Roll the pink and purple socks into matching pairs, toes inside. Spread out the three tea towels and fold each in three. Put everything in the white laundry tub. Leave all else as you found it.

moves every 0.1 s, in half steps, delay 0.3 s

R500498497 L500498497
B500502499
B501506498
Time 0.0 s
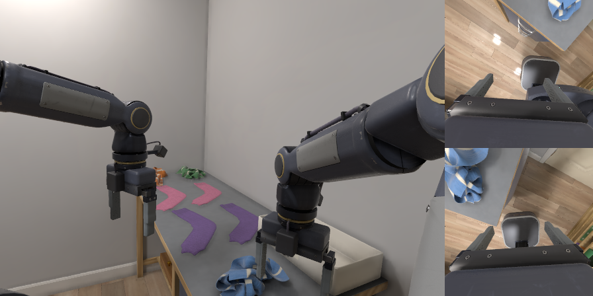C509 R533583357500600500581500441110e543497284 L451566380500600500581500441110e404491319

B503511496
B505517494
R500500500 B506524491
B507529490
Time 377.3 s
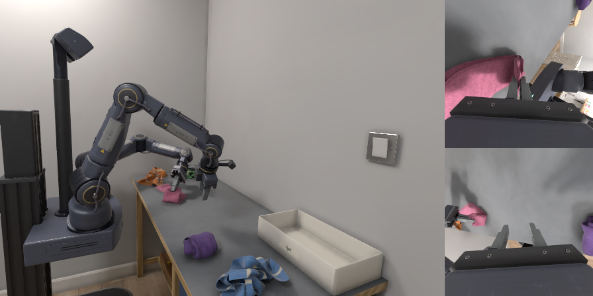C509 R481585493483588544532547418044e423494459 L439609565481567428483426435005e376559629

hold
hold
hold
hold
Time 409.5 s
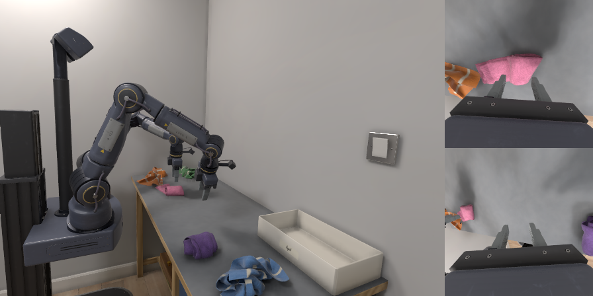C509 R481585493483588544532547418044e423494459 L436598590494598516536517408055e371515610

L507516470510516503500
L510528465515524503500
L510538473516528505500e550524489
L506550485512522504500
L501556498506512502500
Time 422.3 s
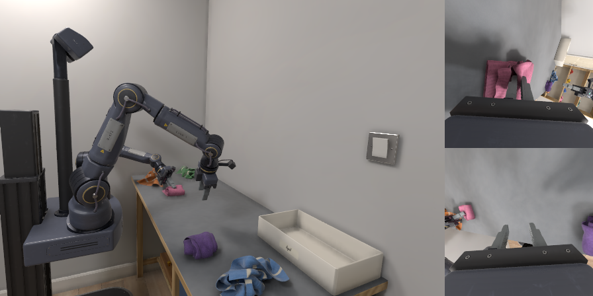C509 R481585493483588544532547418044e423495459 L435613595560556442540417462008e324563635

L506486492500500500540
L505488494
L501492496
L500496497
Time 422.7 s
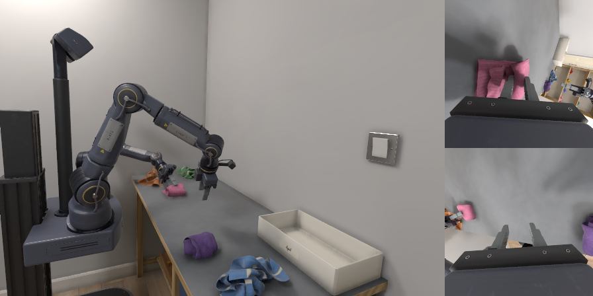C509 R481585493483588544532547418044e423495459 L436610593560556442540417461036e325560635

hold
hold
hold
hold
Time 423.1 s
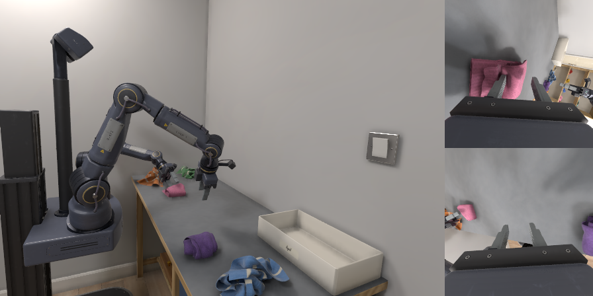C509 R481585493483588544532547418044e423495459 L437609592560556442540417461055e326559635

hold
L490494507e491506499
L480488518e478508496
L468482527
L465474531502500501500
L478464521509500509500
L494458505515500516500
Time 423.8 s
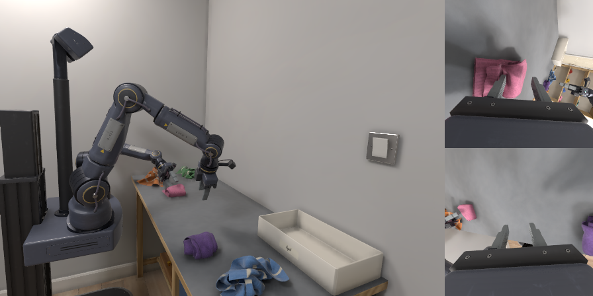C509 R481585493483588544532547418044e424494460 L434607595560556442540417461055e321560634

L503450492520500520500
L507442490522500524500
L507442490524500525500
L507446490524500525500e546414464
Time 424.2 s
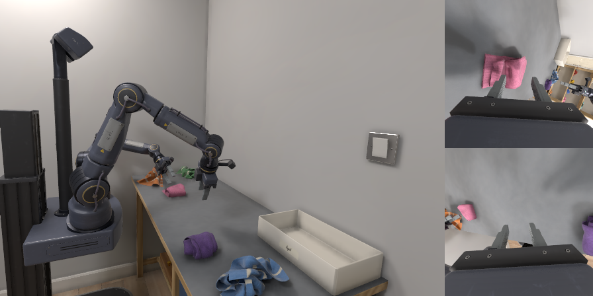C509 R481585493483588544532547418044e424494460 L430599599555565447547424455055e322544631

L504458491524500525500e546430467
L498472499522500524500
L485484514520506520500
L472494529518514516500
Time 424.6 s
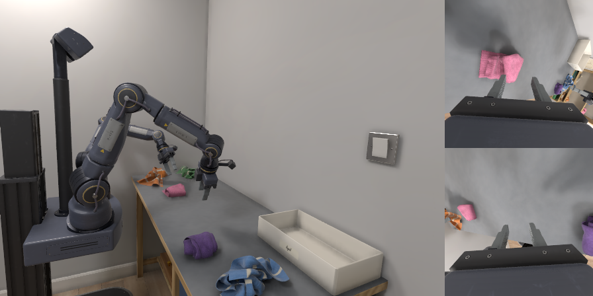C509 R481585493483588544532547418044e423495459 L432588597541582461560443443055e332524623

L457498546513516512500
L450500552512514511500e481498496
L457500543510510507500e482500497
L469500529508506506500e487500498
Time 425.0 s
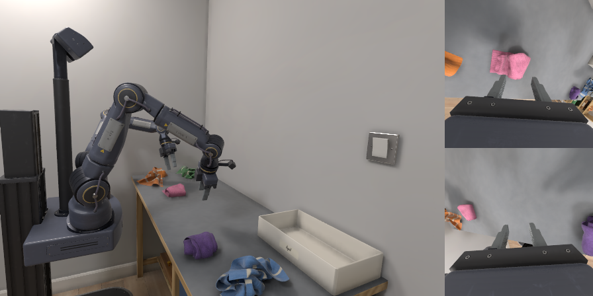C509 R481585493483588544532547418044e424494460 L428585601527592472562461432055e334519620

L484498515e496500499
L495498504502502501500e502500501
Le503500500
hold
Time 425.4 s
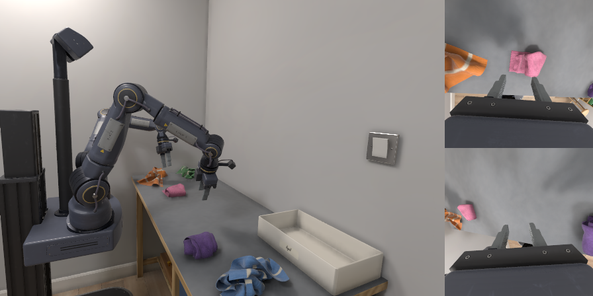C509 R481585493483588544532547418044e423494459 L420585610520595476559469426055e331519619

R497498500500500500520
R494498508
R490500517
R484500533498498499500
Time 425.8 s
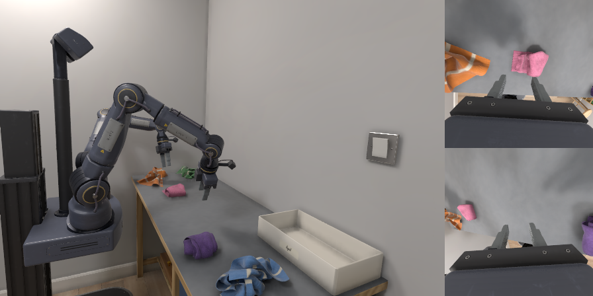C509 R481585493483588544532547418044e423495459 L420585610519595476559469425055e331519619

R477500545
R473500554498498499500
R472500556498498499500
R471500558498498499500
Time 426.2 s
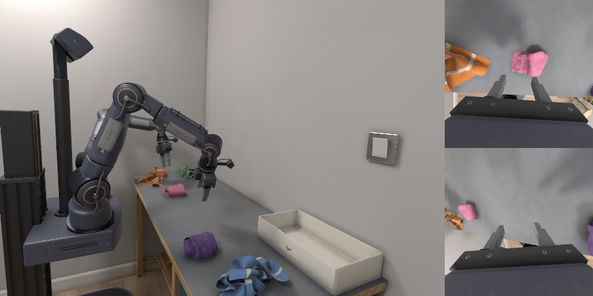C509 R479585498483589543533546418064e422494461 L420585610519595476559469425055e331519619

R472500556498498499500
R472502556497498500500
R472502556497498500500
R471502553498496499500
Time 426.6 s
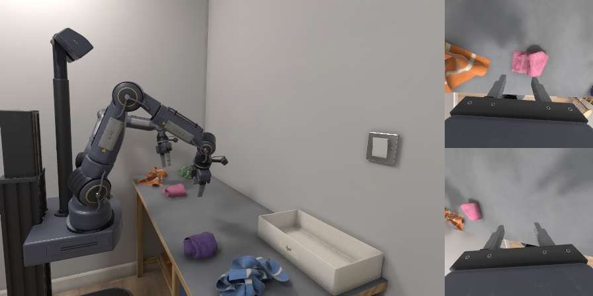C509 R473585511483589541534545417064e419493464 L420585610519595476559469425055e331519619

R473502552
R473504554498498499500
R474504553497498498500e493500537
R474504553
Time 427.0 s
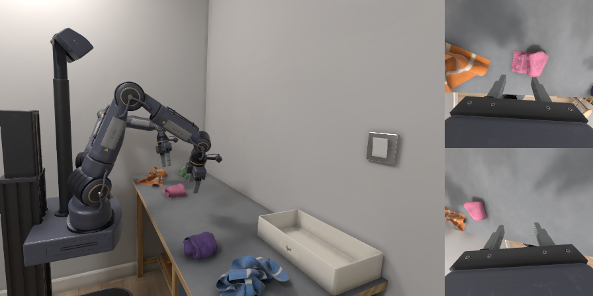C509 R467586524483590539537543417064e418492469 L420585610519595476559469425055e331519619

R474504553498498499500
R473504552498498499500
R473504552498498499500
R474504550498498499500 L498498499
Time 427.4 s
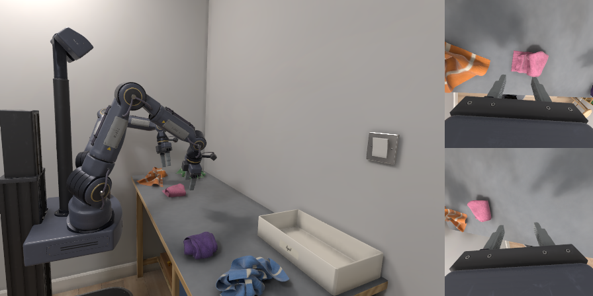C509 R462587535483591537538541417064e417493476 L420585610520595476559469425055e331519619

R475506548498498499500
R475506548498498499500
R475508551498498499500
R475510548498498499500
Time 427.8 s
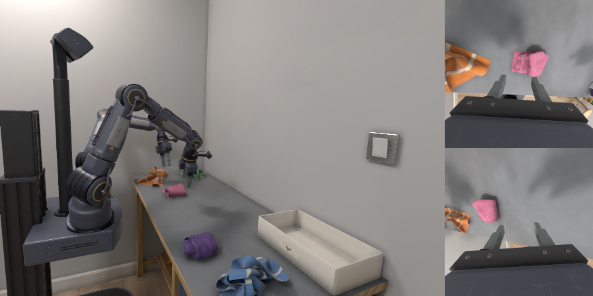C509 R456589547483592535540539417064e416494483 L420585610520595476559469425055e331519619

R475512548497498498500
R473516552497500498500
R474522553497500498500e487518552
R474528553e487522555
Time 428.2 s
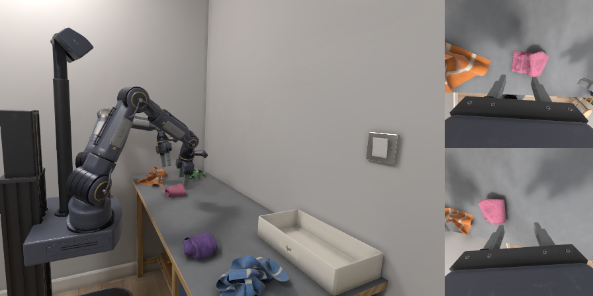C509 R450591560484593532542536417064e414496491 L420585610520595476559469425055e331519619

R475532548498500499500e491524550
R477536545497500498500e496526546
R478540541497500498500e497528545
R482542532e498528540
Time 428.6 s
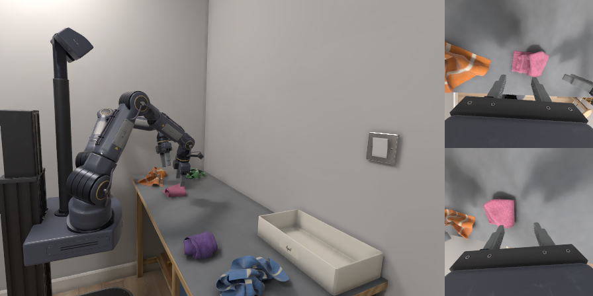C509 R445597571485594530542534416064e412500503 L420585610520595476559469425055e331519619

R486544522498500499500e500526534
R491546516
R495546511
R496536505
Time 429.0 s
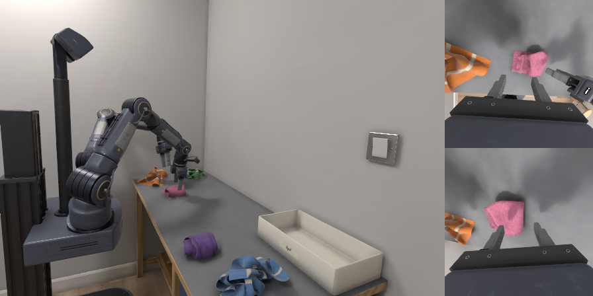C509 R441606579486595528542532415064e411506511 L420585610520595476559469425055e331519619

R497526500
R498512499
hold
hold
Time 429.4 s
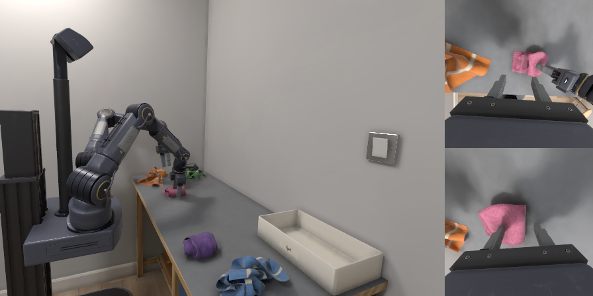C509 R440615582486595528542531415064e413510515 L420585610520595476559469425055e331519619

hold
hold
hold
R501498496
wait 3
R497500500500500500460
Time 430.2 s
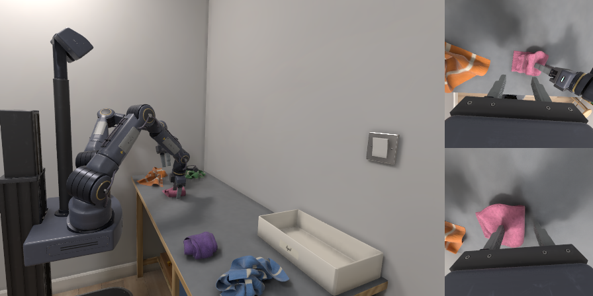C509 R440616581486595528542531415064e413510515 L420585610520595476559469425055e331519619

R496500502500500500460
R496500505500500500460
R495502506
R495502506
R495500506500500500460
